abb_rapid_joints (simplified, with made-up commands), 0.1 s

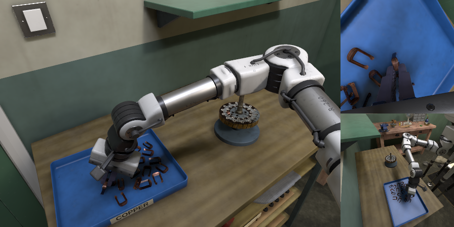R joints 18 100 -96 115 -96 59 -58, 616 371 42, 14 39 -91, 33 85 42, 7. Torso joints 562. Base. Camera 202 284 522, 79 -18 -58, -26 -97 -5
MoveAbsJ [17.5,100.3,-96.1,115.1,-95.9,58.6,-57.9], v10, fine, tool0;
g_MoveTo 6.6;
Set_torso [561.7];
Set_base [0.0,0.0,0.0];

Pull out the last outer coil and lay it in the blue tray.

MoveAbsJ [17.7,100.3,-96.1,115.3,-95.9,58.6,-57.9], v10, fine, tool0;
g_MoveTo 16.6;
Set_base [-0.1,0.0,0.0];
